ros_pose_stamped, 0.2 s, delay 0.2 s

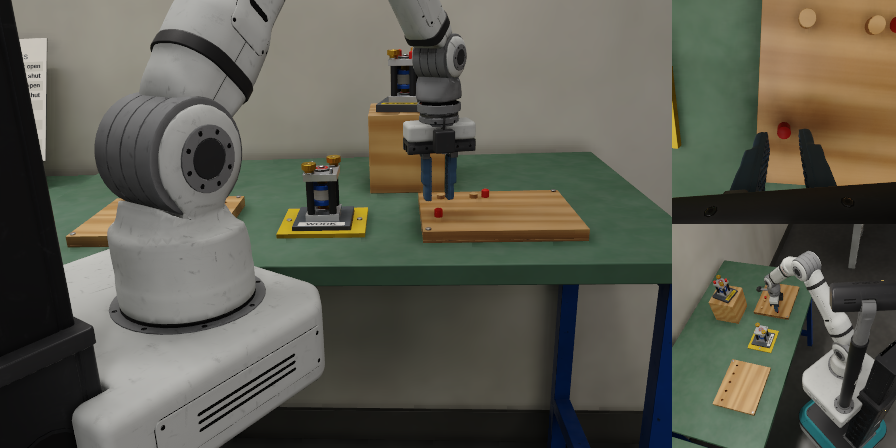R 595 8 63, 0 0 -100, 70 -72 0, 26. Base. Camera -334 -542 383, 72 61 -33, 63 -78 -4
pose: {position: {x: 0.5952, y: 0.0078, z: 0.0627}, orientation: {x: -0.926, y: -0.377, z: -0.002, w: 0.000}}
gripper: {position: 0.0264}
base: {forward: 0.0000, left: 0.0000, turn_left: 0.000}

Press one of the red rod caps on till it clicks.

pose: {position: {x: 0.5945, y: 0.0074, z: 0.0379}, orientation: {x: -0.926, y: -0.377, z: -0.002, w: 0.000}}
base: {forward: 0.0001, left: 0.0000, turn_left: 0.000}
